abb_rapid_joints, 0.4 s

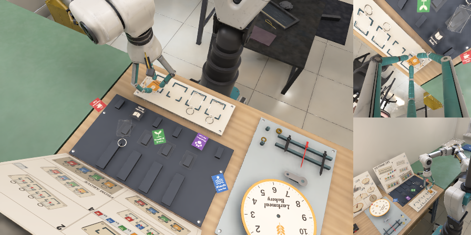R joints 99 47 -94 121 -81 87 -33, 370 -101 59, -15 6 -99, 26 -96 -9, 32, tips 0 -19 198, 22 10 199, -22 9 199. Torso joints 260. Camera 739 167 644, -45 -23 -87, -51 86 4
MoveAbsJ [99.1,47.3,-93.5,120.7,-80.6,87.3,-32.6], vmax, fine, tool0;
g_MoveTo 31.6;
Set_thumb [0.0,-18.7,197.5];
Set_index [22.2,9.8,198.9];
Set_middle [-21.7,9.4,199.2];
Set_torso [260.3];

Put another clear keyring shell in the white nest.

MoveAbsJ [99.3,47.0,-93.3,120.4,-80.2,87.7,-34.0], vmax, fine, tool0;
g_MoveTo 16.9;
Set_thumb [0.0,-18.6,197.5];
Set_index [13.6,8.1,197.1];
Set_middle [-13.8,7.9,197.0];
